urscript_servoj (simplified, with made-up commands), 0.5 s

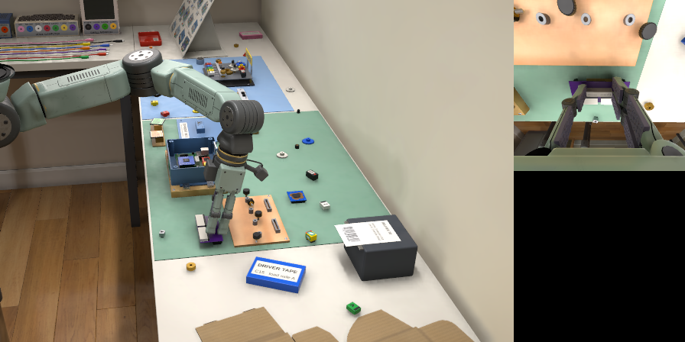R joints -18 100 90 84 68 96 -67, 697 -240 820, -22 0 -97, 0 -100 0, 42. Torso joints 568. Base. Camera 542 -1400 1578, 18 86 -48, 98 -19 2
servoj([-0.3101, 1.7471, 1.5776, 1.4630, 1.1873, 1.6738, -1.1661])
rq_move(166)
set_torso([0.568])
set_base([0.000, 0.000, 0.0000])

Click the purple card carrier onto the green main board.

servoj([-0.4596, 1.8068, 1.4844, 1.5477, 1.1300, 1.7582, -1.1382])
rq_move(189)
set_torso([0.569])
set_base([0.000, 0.000, -0.0001])
